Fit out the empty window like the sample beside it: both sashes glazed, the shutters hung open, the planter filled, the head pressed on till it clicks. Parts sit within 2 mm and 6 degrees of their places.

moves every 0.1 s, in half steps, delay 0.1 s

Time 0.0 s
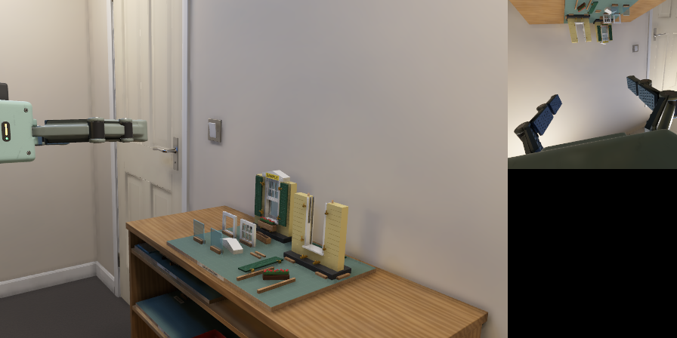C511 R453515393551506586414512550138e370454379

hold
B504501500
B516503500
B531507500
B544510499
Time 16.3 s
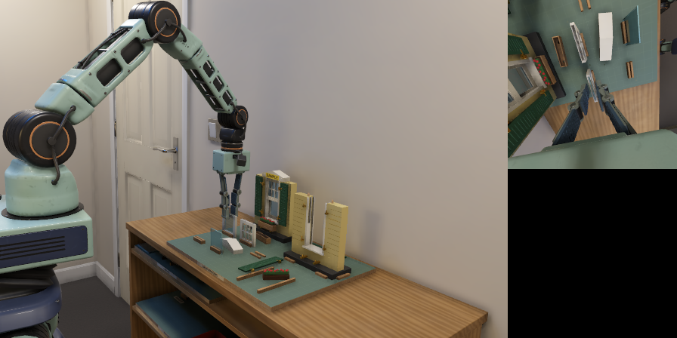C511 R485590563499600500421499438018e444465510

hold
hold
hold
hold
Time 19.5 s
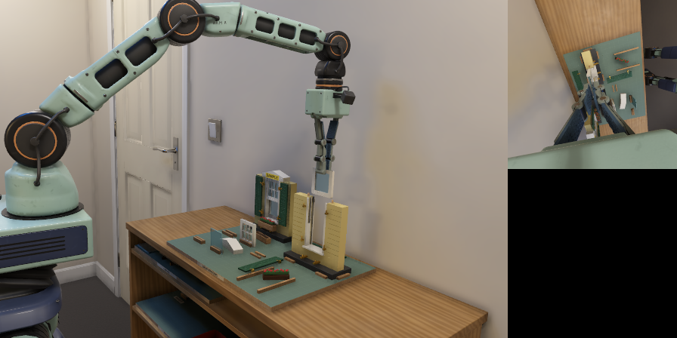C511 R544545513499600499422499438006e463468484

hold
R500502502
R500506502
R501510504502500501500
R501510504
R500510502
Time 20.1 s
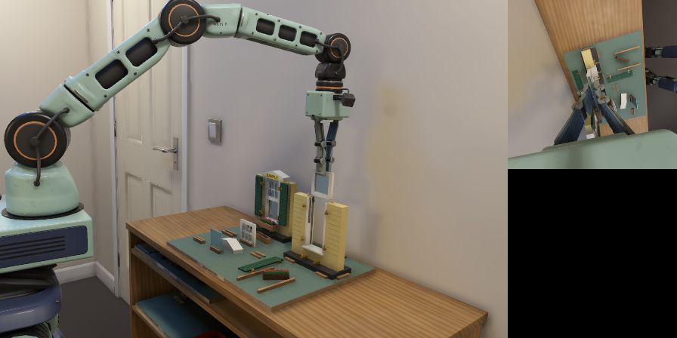C511 R545547513498600500422499438006e463469484

R499510502
R500510502
R500510500
hold
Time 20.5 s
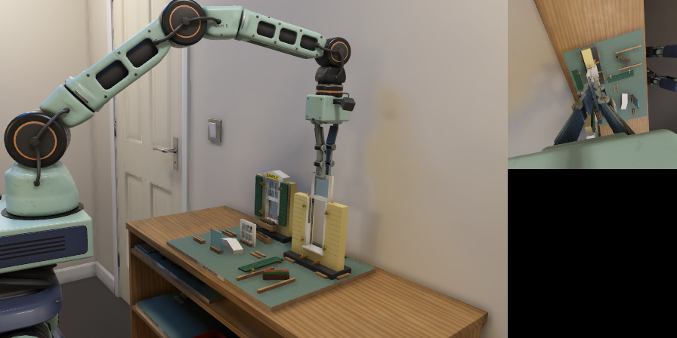C511 R545549514498600501422499438006e463469485

R500502500
hold
hold
hold
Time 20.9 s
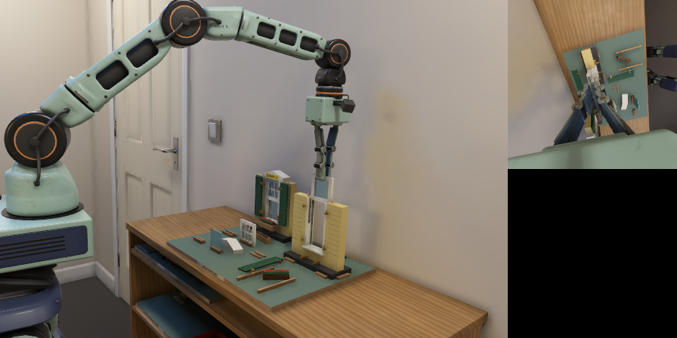C511 R545549514498600501422499438006e464469485

R500524500
R500550500
R500568500
R500570500
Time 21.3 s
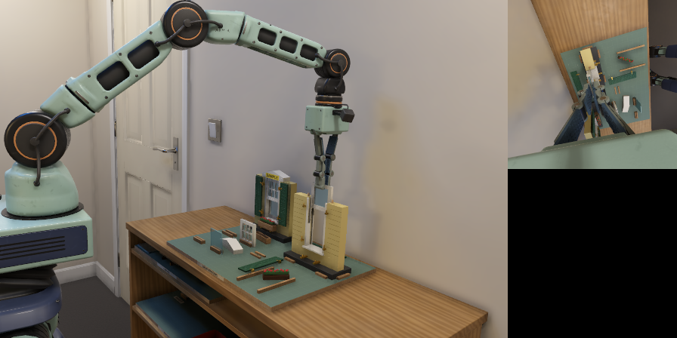C511 R545556514498600500422499438006e464470485

R500572500
R500572500
R500566500
R500554500
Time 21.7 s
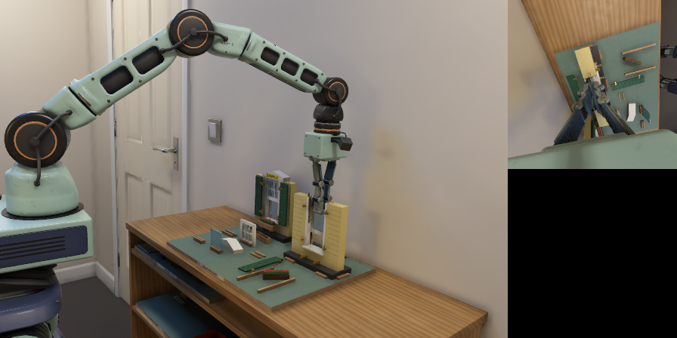C511 R545574513498600500421499438006e468475486

R500538500
R500522500
R500510500
hold
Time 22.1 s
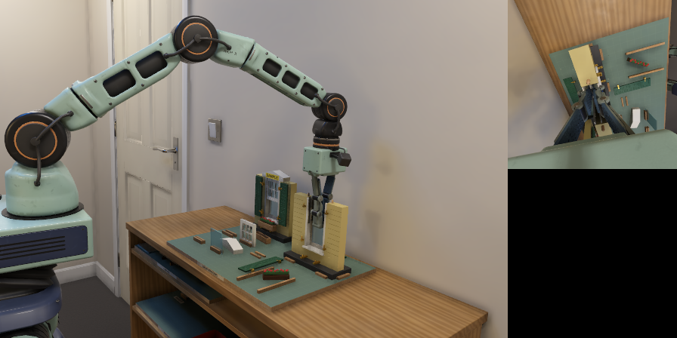C511 R545579513498600501421499438006e469477487

hold
R500502500500500500512
hold
hold
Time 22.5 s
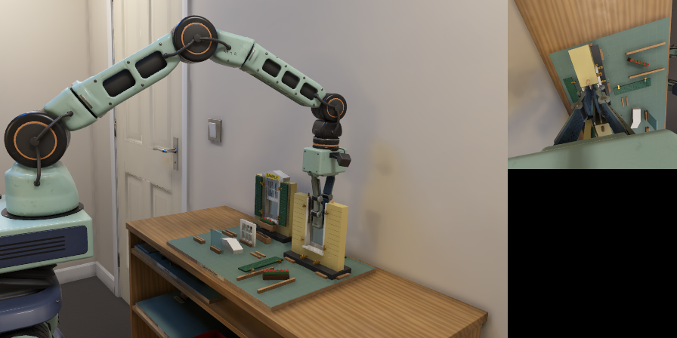C511 R545580514498600501421499438016e469477487

hold
hold
hold
R500472498500500500504
R497442495501500498500
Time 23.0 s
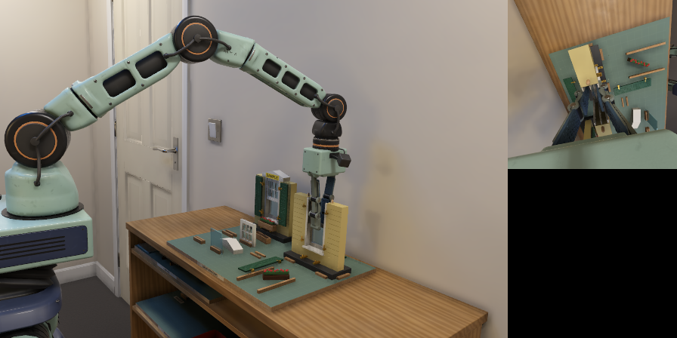C511 R544579513498600500421499438018e469477487

R487416489504500491500
R472410484507500486500
R448424488511500479500
R423454496514500474500
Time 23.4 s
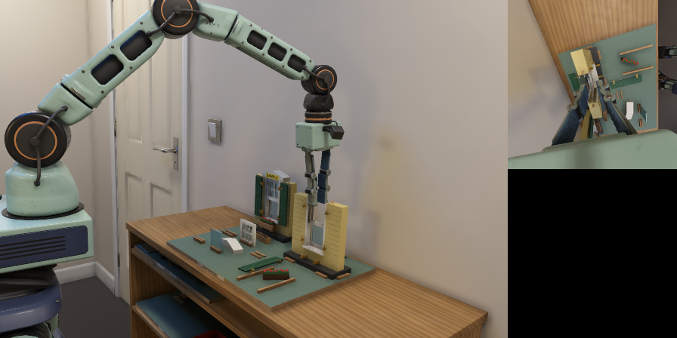C511 R540562511507600505422509438022e460464483

R400482510511500477500
R382504522507500486500
R379524535501498498500
R380536541498498507500
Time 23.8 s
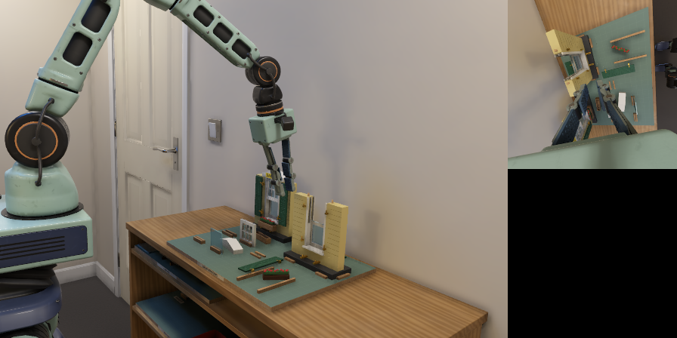C511 R517559514522597512424525440022e435446477

R385548544494500516500e480494513
R389554545489500521500
R408552538489500521500
R422550535491500521500
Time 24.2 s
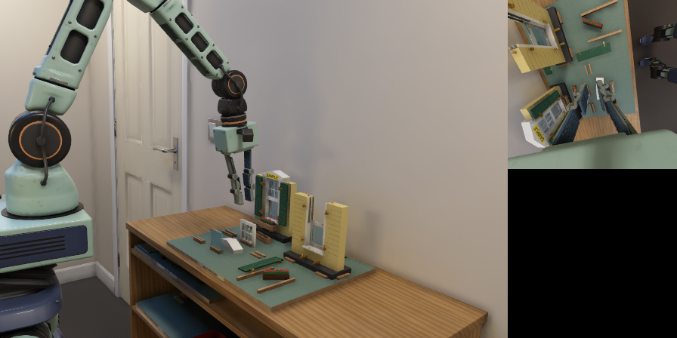C511 R493569523512599507423514438022e428444480

R439544527492500518500
R456536521495500514500
R469528516496500509500
R478522511498500507500
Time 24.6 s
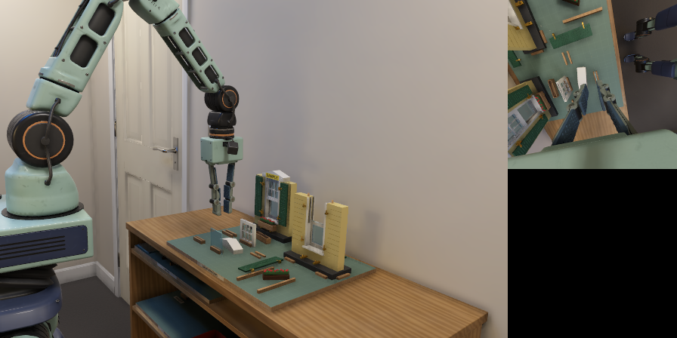C511 R480578529500600501422501438022e432447488

R487520507
R497516503
hold
hold
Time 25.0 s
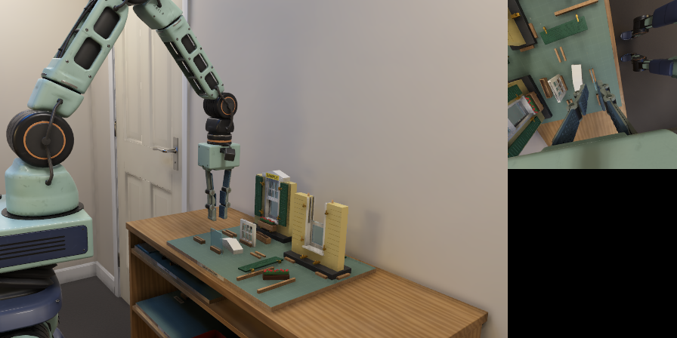C511 R479582530499600500422499438022e434449489

R500500500
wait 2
R500516498
R499530496
R499538496
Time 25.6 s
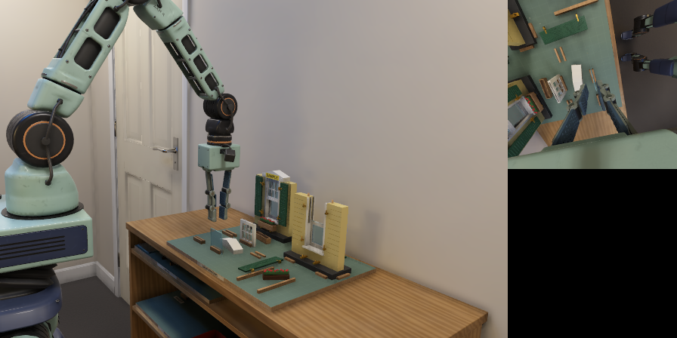C511 R479583530499600500422499438022e435449490

R500536498
R500528498
R500518500
R500508500
